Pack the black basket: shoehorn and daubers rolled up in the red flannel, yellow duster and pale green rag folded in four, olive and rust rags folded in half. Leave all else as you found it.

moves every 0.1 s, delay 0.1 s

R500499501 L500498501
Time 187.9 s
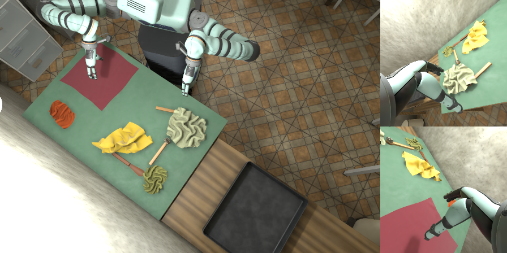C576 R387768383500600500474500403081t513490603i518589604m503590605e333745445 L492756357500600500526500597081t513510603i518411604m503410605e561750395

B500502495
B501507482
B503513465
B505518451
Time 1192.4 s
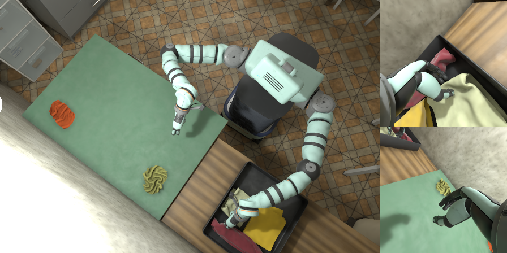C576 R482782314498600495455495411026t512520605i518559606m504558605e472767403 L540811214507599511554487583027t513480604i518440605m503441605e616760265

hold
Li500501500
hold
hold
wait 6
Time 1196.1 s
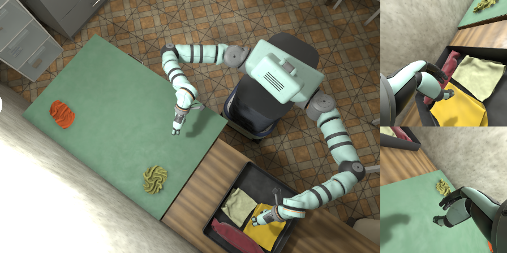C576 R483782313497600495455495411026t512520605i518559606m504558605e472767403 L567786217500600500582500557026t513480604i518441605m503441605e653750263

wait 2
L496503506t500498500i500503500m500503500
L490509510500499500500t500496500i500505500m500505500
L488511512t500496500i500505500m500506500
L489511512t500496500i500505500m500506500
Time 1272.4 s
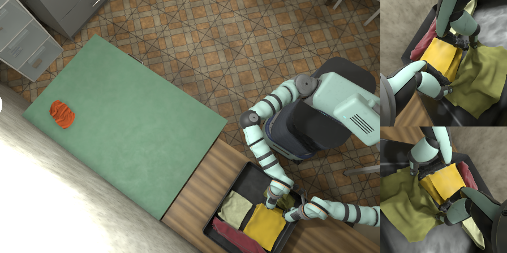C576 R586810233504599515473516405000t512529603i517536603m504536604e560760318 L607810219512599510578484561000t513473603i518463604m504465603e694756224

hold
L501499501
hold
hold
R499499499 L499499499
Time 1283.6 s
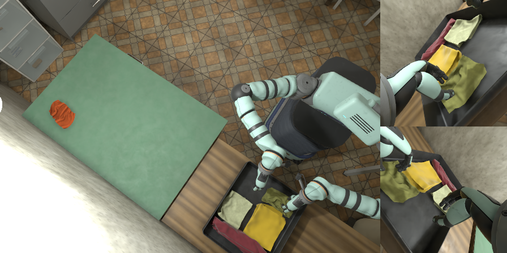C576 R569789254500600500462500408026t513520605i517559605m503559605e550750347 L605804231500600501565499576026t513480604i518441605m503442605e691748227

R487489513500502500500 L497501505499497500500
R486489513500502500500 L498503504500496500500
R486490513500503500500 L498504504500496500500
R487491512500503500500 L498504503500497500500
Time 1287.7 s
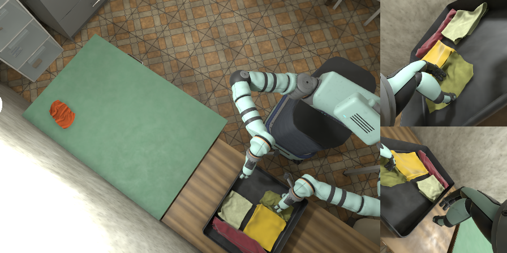C576 R556781265500600500455500411026t513520605i517559605m503559605e549748358 L599814231500600500557500582045t512489604i518430605m503432605e683753229

L502493500i500499500
L502484500i500500501
L503479500i500502500m500500501
L505478499i500503500m500502500
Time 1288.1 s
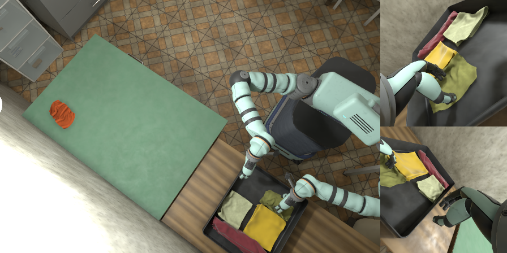C576 R556781265500600500455500411026t513520605i517559605m503559605e549748358 L599809230500600500557500582047t512489604i518429606m503430605e685751229

L508480497500501500500i500503500
L510482494500503500500i500502500
L513484492500503500500
L515486491500503500500
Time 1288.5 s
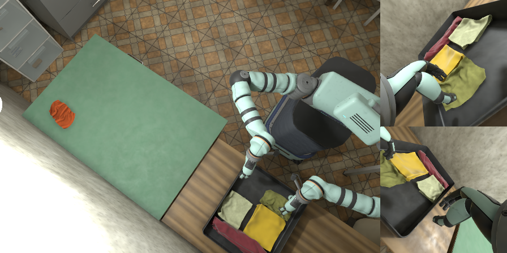C576 R556781265500600500455500411026t513520605i517559605m503559605e549748359 L603801228500600500560500580045t512489604i518432606m503432605e690747228

L515486491500503500500
L515487491500502500500
L515487492500502500500
L515486492500503500500
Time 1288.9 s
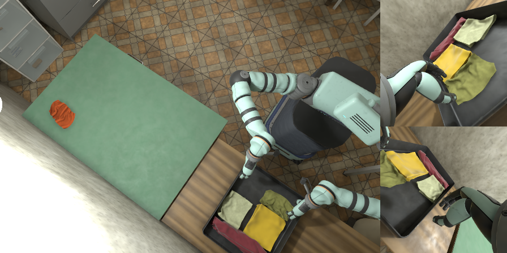C576 R556781265500600500455500411026t513520605i517559605m503559605e549748359 L610796224500600500563500578044t512489604i518432606m503432605e698746225

L515486491500503500500
L515487491501503500500
L515487491500503500500
L515487491500503500500e514496499
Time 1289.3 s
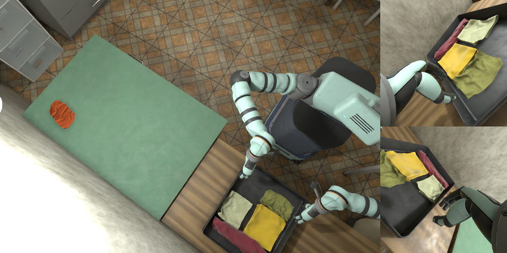C576 R556781265500600500455500411026t513520605i517559605m503559605e549748359 L616791220499600500567500575044t512489604i518432606m503432605e706745224

L514487492500503500500e514496500
L514486492500503500500e513500499
L514487492
L513488492500502500500
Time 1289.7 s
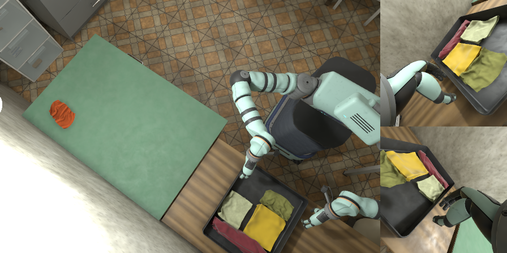C576 R556781265500600500455500411026t513520605i517559605m503559605e549748359 L622785216499600500570500572044t512489604i518432606m503432605e713743224

L509491495
hold
hold
hold
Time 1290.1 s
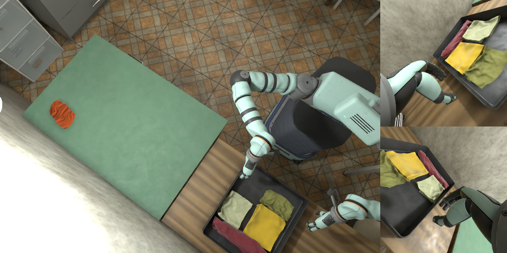C576 R556781265500600500455500411026t513520605i517559605m503559605e549748359 L624784214499600500571500571044t512489604i518432606m503432605e716743224

hold
B500497500
B500493500
B501489500
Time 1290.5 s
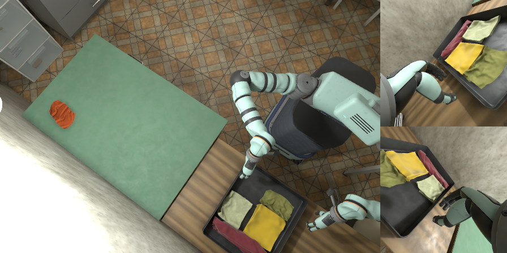C576 R555781266500600500455500411026t513520605i517559605m503559605e548748359 L623784215499600500571500571044t512489604i518432606m503432605e715743225

B501484500
L500499501 B501480500
B502476500
B502472500
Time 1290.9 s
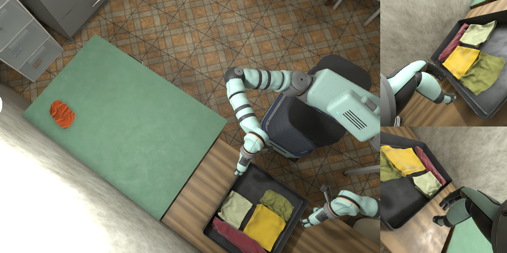C576 R547781270500600500455500411026t513520605i517559605m503559605e541748364 L616784219499600500571500571044t512489604i518432606m503432605e707743229

B502468500
B502464500
B503461500
B503457500
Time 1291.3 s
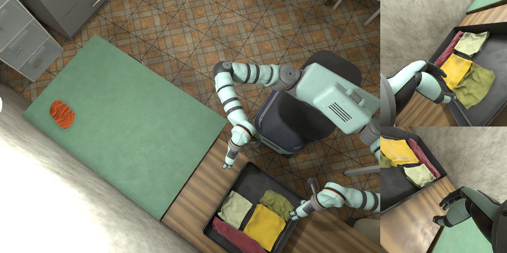C576 R534781278500600500455500411026t513520605i517559605m503559605e527748372 L602784228499600500571500571044t512489604i518432606m503432605e694743237

B503454499
B503450499
B504447500
B504445500
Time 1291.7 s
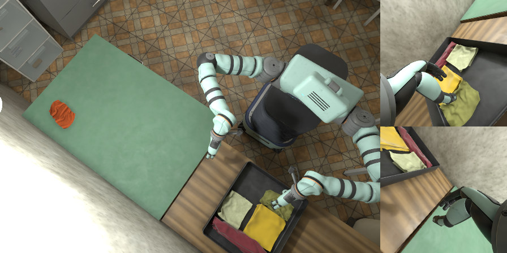C576 R515781290500600500455500411026t513520605i517559605m503559605e509748383 L583784239499600500571500571044t512489604i518432606m503432605e675743249

B504442500
B504439500
B504437500
B504435500
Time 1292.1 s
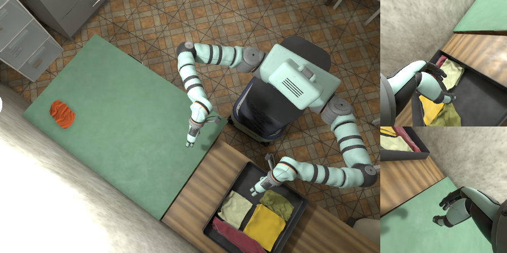C576 R492781304500600500455500411026t513520605i517559605m503559605e486748397 L560784253499600500571500571044t512489604i518432606m503432605e652743263

B504432500
B504431499
B505430499
B505428500
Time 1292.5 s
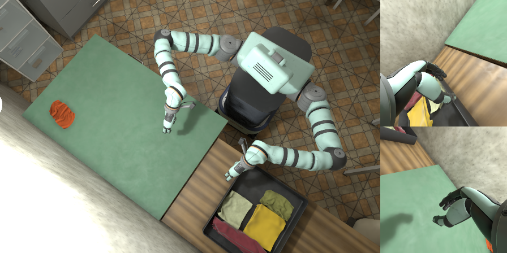C576 R466781320500600500455500411026t513520605i517559605m503559605e460748413 L534784269499600500571500571044t512489604i518432606m503432605e626743278

B505427500
B505427500
B505426500
B505426500
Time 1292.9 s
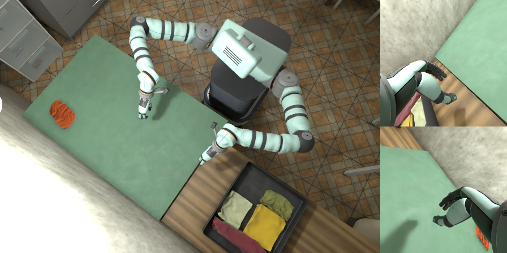C576 R438781337500600500455500411026t513520605i517559605m503559605e432748430 L506784286499600500571500571044t512489604i518432606m503432605e598743295

B505426500
B504426499
B504426499
B505427500
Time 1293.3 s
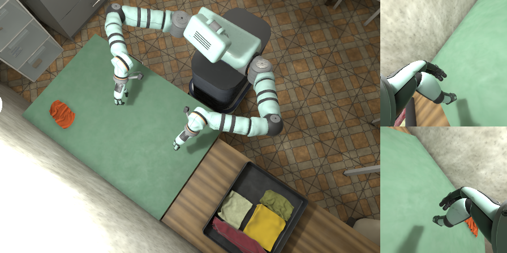C576 R410781354500600500455500411026t513520605i517559605m503559605e404748448 L478784303500600500571500571044t512489604i518432606m503432605e570743313

B505428500
B505429500
B505431500
B504433500
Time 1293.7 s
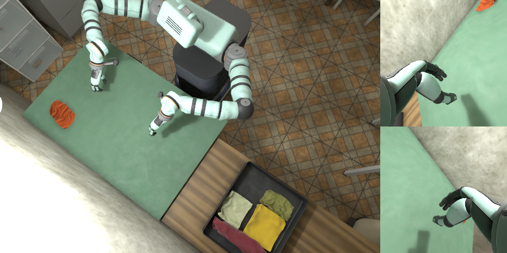C576 R383781371500600500455500411026t513520605i517559605m503559605e377748464 L451784319500600500571500571044t512489604i518432606m503432605e543743329

R502498500 B504434500
B504436499
B504438499
B504441500
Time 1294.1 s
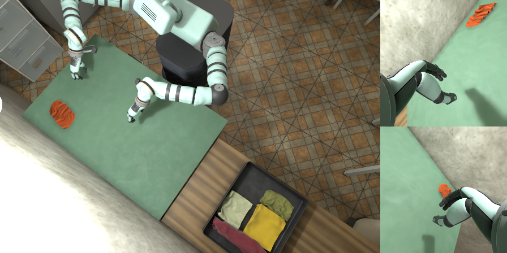C576 R358781386500600500454500411026t513520605i517559605m503559605e352748479 L426784335500600500571500570044t512489604i518432606m503432605e518743344

B504444500
B504447500
B503450500
B503453500
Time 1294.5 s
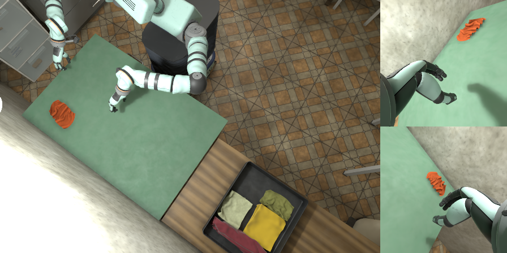C576 R338781398500600500454500411026t513520605i517559605m503559605e332748491 L406784347500600500571500570044t512489604i518432606m503432605e498743356

B503456500
B503459500
B502463500
B502467500
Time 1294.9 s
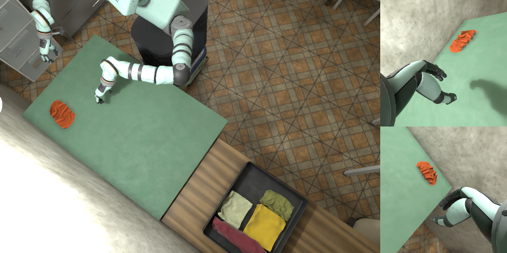C576 R322781408500600500454500411026t513520605i517559605m503559605e316748501 L390784357500600500571500570044t512489604i518432606m503432605e482743366

B502471500
B502475500
B501479500
B501484500
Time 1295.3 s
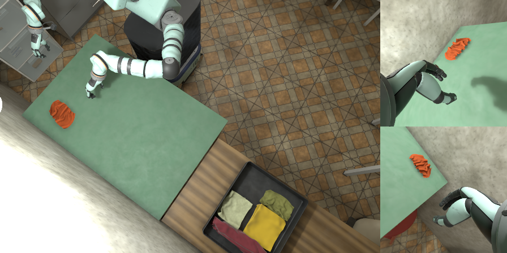C576 R312781414500600500454500411026t513520605i517559605m503559605e306748507 L380784362500600500571500570044t512489604i518432606m503432605e473743372

B501488500
B501491500
hold
hold
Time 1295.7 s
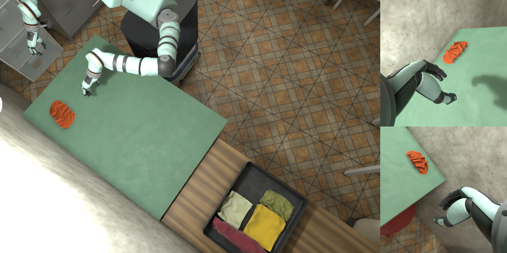C576 R309781416500600500454500411026t513520605i517559605m503559605e303748509 L377784365500600500571500570044t512489604i518432606m503432605e469743374

hold
hold
hold
R500499499 L499499500i500501500
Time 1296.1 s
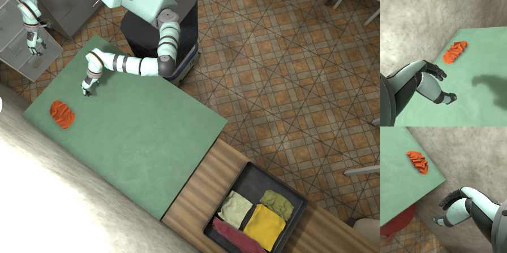C576 R309781416500600500454500411026t513520605i517559605m503559605e303748509 L377784364499600500571500570044t512489604i518432606m503432605e469743374

R502501490t500494500i500506500m500506500 L495500496t500497500i500502500m500501500
R503502481t500493500i500507500m500507500 L491501491t501488499i500508499m500504499
R503503476499499501500 L488502488t500496500i500503500m500501500
R503504475 L487502488499501501500t500501500i500499500m500501500
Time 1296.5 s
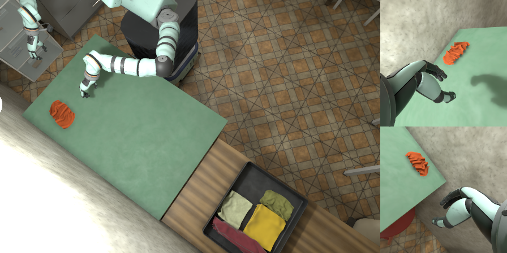C576 R310783408500600500455500411037t513515605i517565605m503565606e303749502 L373785361500600500571500570034t513482604i518438605m503434605e465744373

R503503475 L487502489
R503503475 L488502489
R503503476498499500500 L488502488499501501500
R503503476 L487502488
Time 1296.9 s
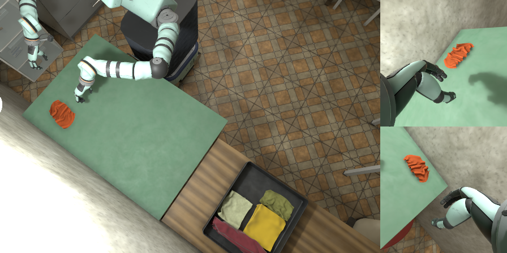C576 R311785397500600499456499410039t513514605i517566605m503565606e305751491 L367786355499600500572501569040t513486604i518434605m503434605e460747373

R503503475 L487502488
R503504475499500501500 L487502489499500501500
R503504475499499501500 L487502489
R503503476498499501500 L488502488499501501500
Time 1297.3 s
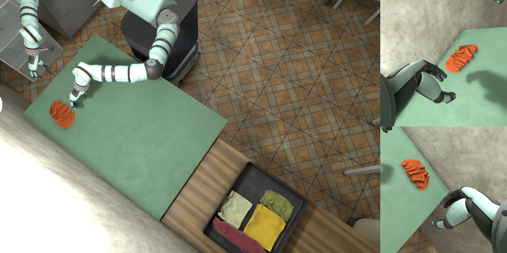C576 R312787385499600499457499410039t513513605i517566605m503565606e308753480 L361788349499600499572502569040t513487604i518434605m503434605e453750373

R503503476 L488502489
R503504475 L487503489
R503505476 L487504489499500501500
R504507477 L487506489
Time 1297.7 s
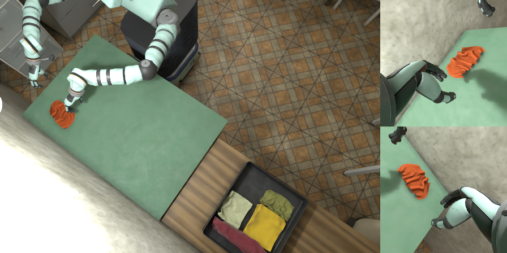C576 R312790374499600498457498410039t513513605i517566605m503565606e313756470 L355790344498600499573502568040t513487604i518434605m503434605e446753374

R505509478 L486508489
R506512479 L485511490499499500500
R506513480499501501500 L485513491499498500500
R506513480 L485513490
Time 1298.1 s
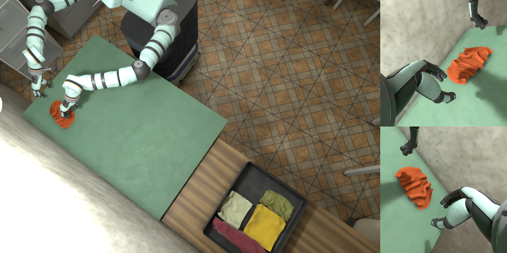C576 R314795364499600498456498410039t513513605i517566605m503565606e320759460 L348795339498600498572502569040t513487604i518434605m503434605e437757377

R506513480500501500500 L486513490
R506513481500502500500 L487513492500499500500
R505513486 L490513494
R504513491 L493514496499499501500
